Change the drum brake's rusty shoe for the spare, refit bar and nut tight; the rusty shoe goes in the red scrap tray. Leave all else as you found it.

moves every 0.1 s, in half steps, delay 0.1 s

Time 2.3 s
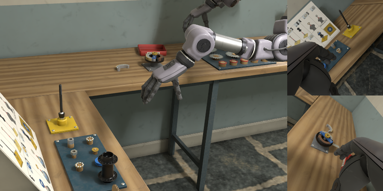C525 R570643751500600500401500485096t515488623i526605624m505606625r486585622l462592607e663577797 L521643546500600500599500515096t515512623i526395624m505394625r484394622l460398603e619607580

Rr503454448l511443461
Rr501480459l506469454
Rl501493471
Rr500499493l499501489
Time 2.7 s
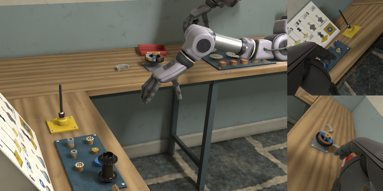C525 R570643751500600500401500485096t515488623i526605624m505606625r489540572l473537567e663577797 L521643546500600500599500515096t515512623i526395624m505394625r484394622l460398603e619607580

R498500500t500501500i500499500m500499500r500501495l500500495
R486508497500510500500t500504501i500496501m500495500r500501497
R469518490500522500500t500507501i499493501m500492500
R450524473500534500500t500509501i499491501m500490500
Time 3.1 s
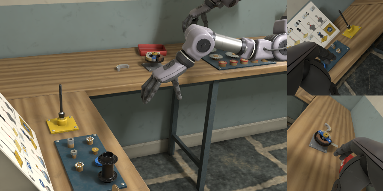C525 R567645751500600500400500492094t515492624i525601625m505602625r489540566l473537560e667589786 L521643547500600500599500515096t515512623i526395624m505394625r484394622l460398603e619607580

R433520467500542500500t500511500i499490500m500490500
R419516466500550500500t500511500i499490500m500490500
R407518462502560500500t500511500i499490500m500489500
R397520455502568500500t500510500i499490500m500489500
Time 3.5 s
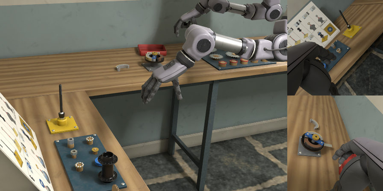C525 R552649744500600499404500527067t515505624i524588626m505588625r489540566l473537559e655617744 L521643547500600500599500515096t515512623i526395624m505394625r484394622l460398603e619607580

R388518450502572500500t500511500i499490500m500489500
R388516452502574500500t500511500i499490500m500489500
R393516457504570500500t500510500m500493500
R401518461504564500500t500503500i500495500m500495500
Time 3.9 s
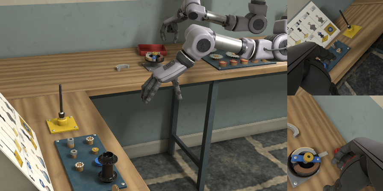C525 R532652735501600499425501566044t515517624i523576626m505576625r489540566l473537559e634621719 L521643546500600500599500515096t515512623i526395624m505394625r484394622l460398603e619607580

R422516469502552502500t500502500i500496500m500496500
R444516480502538502500t500499500m500499500
R475510492502518500500t501511498i499493498m500495498r500500498l500501499
Rt500501500i500499500m500499500r500499500l500501500
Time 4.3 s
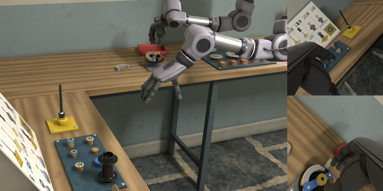C525 R517656729501600500451500587034t515522624i523570625m505571625r489540566l473537559e611617709 L521643546500600500599500515096t515512623i526395624m505394625r484394622l460398603e619607580

R500500500t500503500i500498500m500498500r500499500
Rt499497501i500503501m500502501r500500501l500500501
R500500500500506502500
R500504502500520502500i500502500
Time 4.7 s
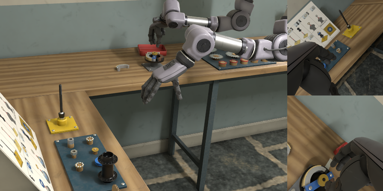C525 R517656728501600500451500587032t515523624i523570626m505571625r489540566l473538560e611616709 L521643546500600500599500515096t515512623i526395624m505394625r484394622l460398603e619607580

R500506502500540500500
R500506500500562500500
R498506500500578500500
R500508500500588500500
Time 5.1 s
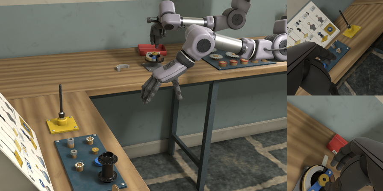C525 R517657729500600500482500598034t515522625i523571626m505572625r489540566l473538560e605615708 L521643546500600500599500515096t515512623i526395624m505394625r484394622l460398603e619607580

R500506502500590500500
R500506502500592500500
R500508502498592500500
R500508502498590500500
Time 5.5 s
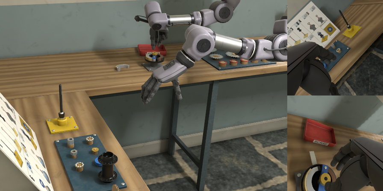C525 R518659729499600500552500586034t515522625i523571626m505572625r489540566l473538560e586605709 L521643546500600500599500515096t515512623i526395624m505394625r484394622l460398603e619607580

R498512502500578498500
R498516500500564498500
R500518500500546500500
R502522500498524500500
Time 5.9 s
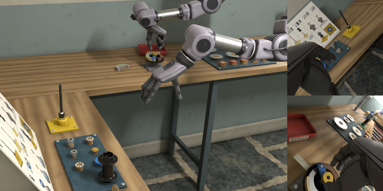C525 R517661729500600500583500556034t515522625i523571626m505572625r489540566l473538560e576598712 L521643546500600500599500515096t515512623i526395624m505394625r484394622l460398603e619607580

R502528500
R502526500
R500520500
hold
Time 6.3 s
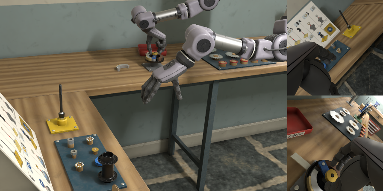C525 R518666729500600500586500550034t515522625i523571626m505572625r489540566l473538560e572595713 L521643546500600500599500515096t515512623i526395624m505394625r484394622l460398603e619607580

hold
hold
hold
Rt500503500i500497500m500498500
R500502500500498500500t500506500i499494500m500495500
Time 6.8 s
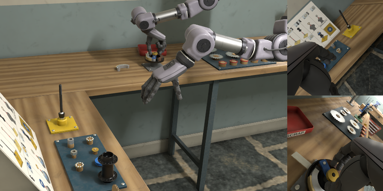C525 R518667729500600499586500550034t515522625i523571626m505572625r489540566l473538560e572594713 L521643546500600500599500515096t515512623i526395624m505394625r484394622l460398603e619607580

hold
Rt500505500i499494500m500495500
R500500500500498500500t500499500i499494500m500495500
R500500500502494500500i500496500m500495500
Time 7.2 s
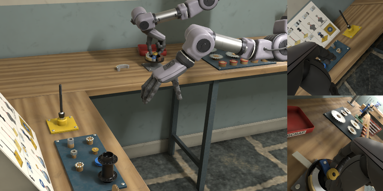C525 R517667729500600499586500551024t515527625i522565626m505566625r489540566l473538560e572594713 L521643546500600500599500515096t515512623i526395624m505394625r484394622l460398603e619607580

R502500500502476500500t501507498i500496499m500498499
R500500498500452500500t502522494i499491497m500494497r500500498l500500498
R500500498498424500500t503533488i499485494m500488494r500500497
R500500500500402500500t503535486i499482493m500486493r500500497l500500497
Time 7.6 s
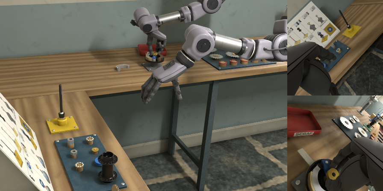C525 R517667729500600499566500575020t516528624i522563626m505564625r489540565l473538558e579601710 L521643546500600500599500515096t515512623i526395624m505394625r484394622l460398603e619607580

R502500500500392502500m500485493r500500497
R504500500502390502500r500500497l500500498
R504500500502388502500r500500497l500500498
R504500500502390500500r500500497l500500498
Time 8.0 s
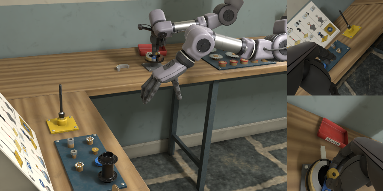C525 R517667729500600499495501600019t516529624i522563626m505563625r489540561l473538556e600613708 L521643546500600500599500515096t515512623i526395624m505394625r484394622l460398603e619607580

R504500502500388500500
R504500504500388500500i498481493r500501497l500501498
R504500504500388502500
R504500504500390502500
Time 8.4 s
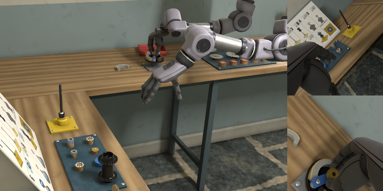C525 R517667728501600499432501574019t516529624i522563626m505563625r488541558l473539554e614618712 L521643546500600500599500515096t515512623i526395624m505394625r484394622l460398603e619607580

R504500504500390502500t502533486r500501499l500501498
R504500506500388500500
R502500506500390500500
R502500506500388500500r500501499l500501499
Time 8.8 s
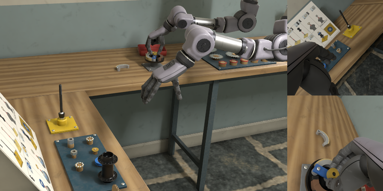C525 R518667728500600500400500505019t515529624i522564626m505564625r488542556l472540551e623621725 L521643546500600500599500515096t515512623i526395624m505394625r484394622l460398603e619607580

R502500506500390500500
R500500506498388500500
R501500508498388500500
R501500508498386500500
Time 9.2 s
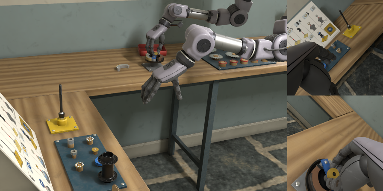C525 R518667728500600500425500434019t515529624i522564626m505564625r488543556l472541551e617618743 L521643546500600500599500515096t515512623i526395624m505394625r484394622l460398603e619607580

R498500506500388498500
R498500506500388498500
R496500506500388498500
R496500504500390498500
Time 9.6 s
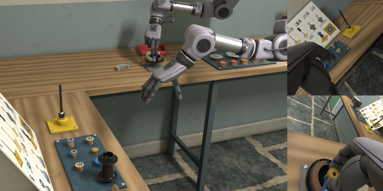C525 R518667729499600500504500400019t515530624i522564626m505564625r488543556l472541551e593609746 L521643546500600500599500515096t515512623i526395624m505394625r484394622l460398603e619607580

R496500504500390498500
R496498504500390500500
R498498502500390500500
R498498500502394500500
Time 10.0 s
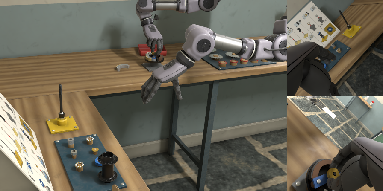C525 R518667729499600499573500432019t514530624i522564626m505565625r488543556l472541551e572596732 L521643546500600500599500515096t515512623i526395624m505394625r484394622l460398603e619607580

R498498500502430498500
hold
hold
hold
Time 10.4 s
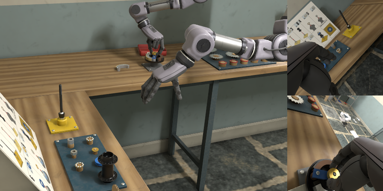C525 R518667729500600499590500457019t514530624i522563626m505565625r488543556l472541551e565589726 L521643547500600500599500515096t515512623i526395624m505394625r484394622l460398603e619607580

R500498498t503525491i499485495m500487495
R500498496t501509498i500495499m500496499
R500498496500502500500t500499500i500501500m500501500
R500498494500506500500
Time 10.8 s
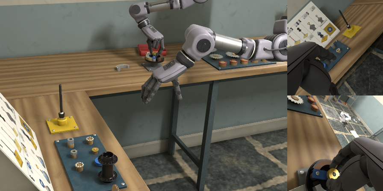C525 R518667729500600500590500457021t514528624i522564626m505565625r488543556l472541551e566589726 L521643547500600500599500515096t515512623i526395624m505394625r484394622l460398603e619607580

R500498496500524500500i500501500m500501500
R500500498500548500500t500501500i500501500m500501500
R500502502500578500500t500499500i500502500m500503500
R502502502500598502500t500495499i501507499m500507500r500499503l500499502
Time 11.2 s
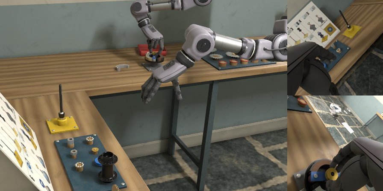C525 R517667728500600500572500430026t514526625i522567626m505567625r488543556l472541551e572596732 L521643546500600500599500515096t515512623i526395624m505394625r484394622l460398603e619607580

R502500502500606502500t501494499i501507499m500505500r500499505l501498505
R504500500498608500500t501497500i500504499m500502500r500499506l501497505
R502500500498612500500i500500501r500499506l500498505
R502500500498612500500i500499500r500499505l500499504
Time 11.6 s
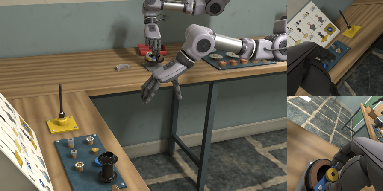C525 R518667728500600501514501401036t515521624i523573625m505572625r488541561l473538556e587606742 L521643546500600500599500515096t515512623i526395624m505394625r484394622l460398603e619607580

R502502500498614502500i500499500l500500503
R500502498498612502500r500499502
R500502498498612502500
R500500498500608502500r500500501
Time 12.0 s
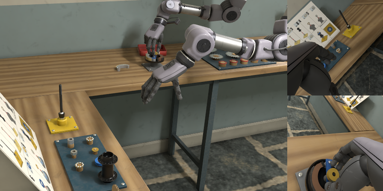C525 R518667728501600500439501421034t515522624i523572625m505571625r489540566l473537559e608615748 L521643546500600500599500515096t515512623i526395624m505394625r484394622l460398603e619607580

R500500500502610502500
R500500500502610502500
R500500500502610502500
R498500498502612502500
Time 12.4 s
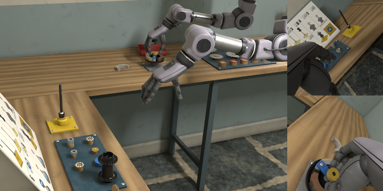C525 R518667728501600499400501497034t515522624i523572625m505571625r489540566l473537559e623621730 L521643546500600500599500515096t515512623i526395624m505394625r484394622l460398603e619607580

R498500498502610502500
R498500498504612500500
R498500498504608500500
R498500498504610500500
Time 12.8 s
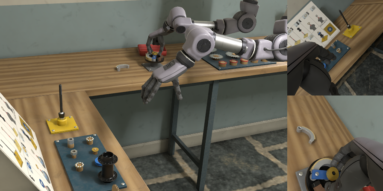C525 R518667728500600499421501561034t515522624i523572625m505571625r489540566l473537559e620620717 L521643546500600500599500515096t515512623i526395624m505394625r484394622l460398603e619607580

R498500500502610500500
R498498500502610500500
R498498500502610498500
R498498500502612498500
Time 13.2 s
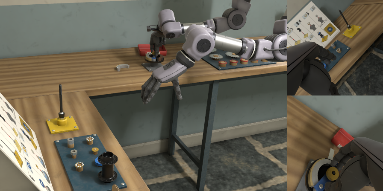C525 R518667728499600499495501600034t514522624i523572625m505571625r489540566l473537559e601613708 L521643546500600500599500515096t515512623i526395624m505394625r484394622l460398603e619607580

R496498502502612498500
R496498500502612498500
R498498502500610498500t501500500
R502498502500604498500
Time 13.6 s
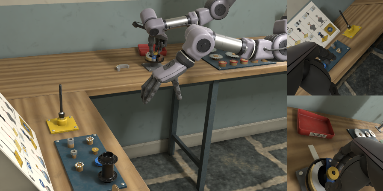C525 R517667728498600500568501574034t515522624i523572625m505571625r489540566l473537559e580601710 L521643546500600500599500515096t515512623i526395624m505394625r484394622l460398603e619607580

R502496502500566496500
R502496500500528496500
hold
hold
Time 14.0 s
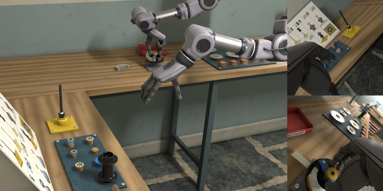C525 R518667728500600500586500551034t515522624i523572625m505571625r489540566l473537559e572594712 L521643546500600500599500515096t515512623i526395624m505394625r484394622l460398603e619607580

R498500502t500501500i500499500m500498500
Rt500504500i500495500m500495500
R498500500500498500500
Rt500504500i500495500m500495500
